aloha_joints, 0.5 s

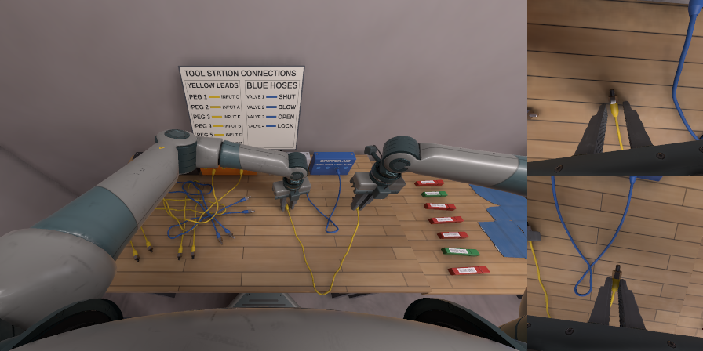R joints 74 66 -92 129 74 -82 65, 441 -333 123, 0 0 -100, 0 -100 0, 12. L joints 72 3 -103 91 71 -78 104, 497 -101 13, -1 0 -100, 21 -98 0, 29. Torso joints 833. Base. Head 0 52. Camera 131 -3 701, 61 0 -79, 0 -100 0
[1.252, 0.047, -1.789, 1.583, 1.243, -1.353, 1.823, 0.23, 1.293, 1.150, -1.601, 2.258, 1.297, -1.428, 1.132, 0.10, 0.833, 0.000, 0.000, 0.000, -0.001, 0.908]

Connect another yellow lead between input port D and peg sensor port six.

[1.263, 0.047, -1.784, 1.599, 1.244, -1.363, 1.836, 0.00, 1.293, 1.150, -1.601, 2.258, 1.297, -1.428, 1.132, 0.00, 0.833, 0.000, 0.000, 0.000, -0.002, 0.908]
